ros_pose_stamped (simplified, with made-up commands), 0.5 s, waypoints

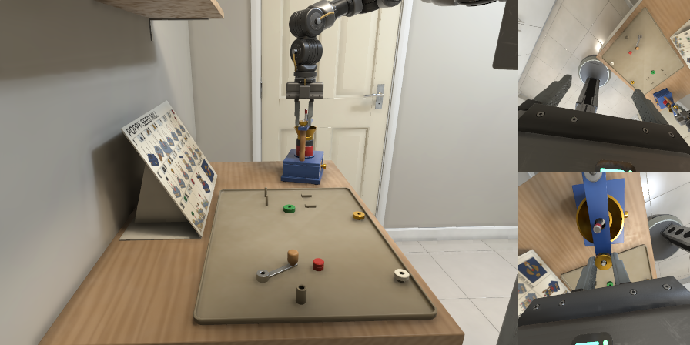R 213 -656 1063, 0 0 -100, -78 63 0, 27. L 455 -49 1431, 0 0 -100, 0 -100 0, 110. Base. Camera 876 193 1275, -48 -81 -34, -86 51 -1
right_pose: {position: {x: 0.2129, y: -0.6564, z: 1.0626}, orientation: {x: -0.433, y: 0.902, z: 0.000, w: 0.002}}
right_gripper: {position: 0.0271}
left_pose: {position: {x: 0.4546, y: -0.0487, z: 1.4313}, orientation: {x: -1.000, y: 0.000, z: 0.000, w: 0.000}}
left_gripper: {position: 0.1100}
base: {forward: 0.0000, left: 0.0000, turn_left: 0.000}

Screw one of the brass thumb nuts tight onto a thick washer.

right_pose: {position: {x: 0.2132, y: -0.6568, z: 1.0622}, orientation: {x: 0.102, y: 0.995, z: 0.000, w: 0.001}}
right_gripper: {position: 0.0174}
left_pose: {position: {x: 0.4545, y: -0.0492, z: 1.4314}, orientation: {x: -1.000, y: 0.000, z: 0.000, w: 0.001}}
base: {forward: -0.0002, left: 0.0000, turn_left: 0.000}
